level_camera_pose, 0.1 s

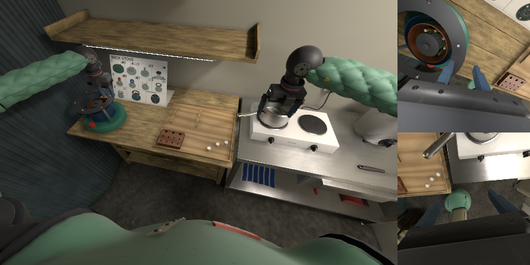R 306 432 424, 0 100 0, 100 0 -9, 110. L -508 538 673, 0 100 -1, 100 0 -3, 44. Base. Camera 1556, 0 80 60, 100 0 0
R576608356500600500600500491110 L373634418500600499600500497044 B500500500

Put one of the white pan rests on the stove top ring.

R577608356500600500600500491110 L384631414500600499600500496035
